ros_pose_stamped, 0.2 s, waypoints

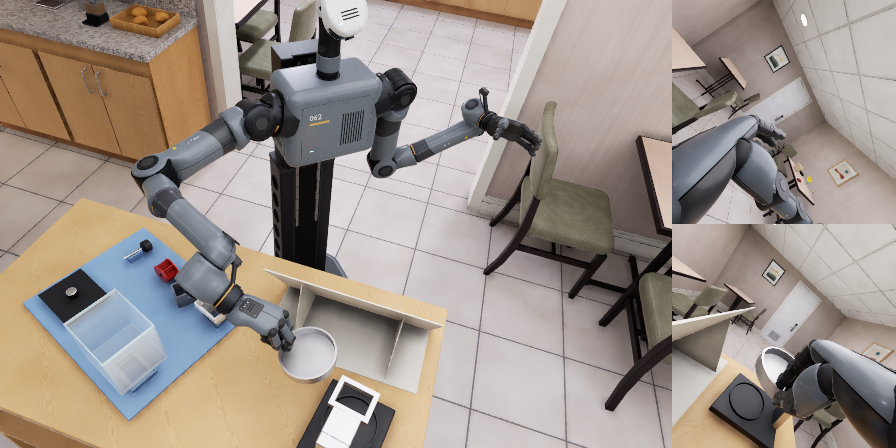R 631 -353 244, 31 26 -91, 70 59 41, 0, tips 17 37 123, 24 51 125, 6 52 124, -14 43 56. L 342 484 340, 82 -56 13, -57 -82 1, 96, tips 17 13 122, 29 -106 123, 6 -107 125, -18 -107 121. Base. Camera 1077 -512 1105, -60 34 -73, 43 90 7
right_pose: {position: {x: 0.6307, y: -0.3530, z: 0.2437}, orientation: {x: 0.411, y: 0.887, z: 0.189, w: 0.088}}
right_gripper: {position: 0.0000}
right_thumb: {thumb_x: 0.0170, thumb_y: 0.0370, thumb_z: 0.1233}
right_index: {index_x: 0.0238, index_y: 0.0514, index_z: 0.1250}
right_middle: {middle_x: 0.0056, middle_y: 0.0518, middle_z: 0.1242}
right_ring: {ring_x: -0.0136, ring_y: 0.0430, ring_z: 0.0561}
left_pose: {position: {x: 0.3416, y: 0.4842, z: 0.3396}, orientation: {x: 0.629, y: -0.193, z: 0.718, w: 0.227}}
left_gripper: {position: 0.0960}
left_thumb: {thumb_x: 0.0169, thumb_y: 0.0126, thumb_z: 0.1220}
left_index: {index_x: 0.0291, index_y: -0.1060, index_z: 0.1235}
left_middle: {middle_x: 0.0056, middle_y: -0.1069, middle_z: 0.1246}
left_ring: {ring_x: -0.0180, ring_y: -0.1070, ring_z: 0.1210}
base: {forward: 0.0000, left: 0.0000, turn_left: 0.000}

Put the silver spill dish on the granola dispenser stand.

right_pose: {position: {x: 0.6293, y: -0.3620, z: 0.1956}, orientation: {x: 0.434, y: 0.875, z: 0.191, w: 0.092}}
right_thumb: {thumb_x: 0.0235, thumb_y: 0.0719, thumb_z: 0.1053}
right_index: {index_x: 0.0218, index_y: 0.0314, index_z: 0.1152}
right_middle: {middle_x: 0.0056, middle_y: 0.0371, middle_z: 0.1157}
right_ring: {ring_x: -0.0133, ring_y: 0.0422, ring_z: 0.0564}
left_pose: {position: {x: 0.3413, y: 0.4846, z: 0.3396}, orientation: {x: 0.629, y: -0.193, z: 0.718, w: 0.227}}
